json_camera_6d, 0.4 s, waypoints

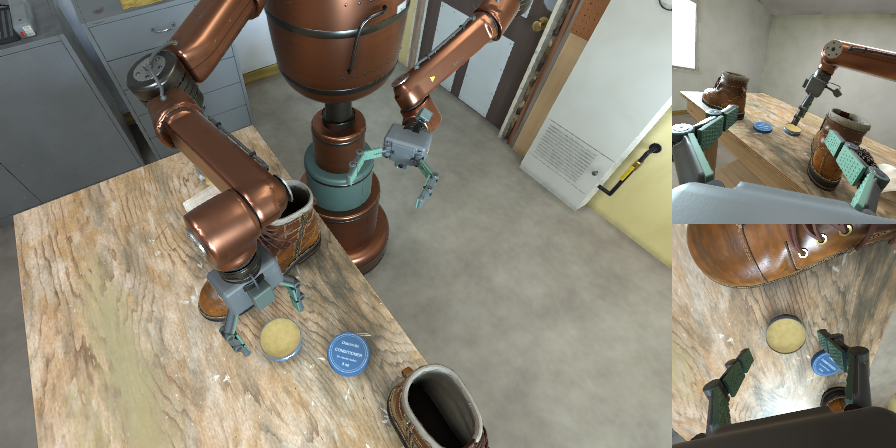R -119 186 673, 13 68 72, 74 -55 39, 110. L 94 -64 737, -42 74 -53, -91 -33 26, 138. Camera 728, -1 -58 -81
{"right": {"position": [-0.119, 0.186, 0.673], "rotation": [-0.662, -0.481, 0.575, 0.739, -0.548, 0.392], "gripper": 0.110}, "left": {"position": [0.094, -0.064, 0.737], "rotation": [-0.014, -0.587, -0.810, -0.907, -0.334, 0.258], "gripper": 0.138}}

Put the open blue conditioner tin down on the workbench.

{"right": {"position": [-0.144, 0.145, 0.623], "rotation": [-0.663, -0.483, 0.573, 0.738, -0.551, 0.390], "gripper": 0.138}, "left": {"position": [0.095, -0.064, 0.737], "rotation": [-0.013, -0.587, -0.809, -0.907, -0.334, 0.257], "gripper": 0.138}}
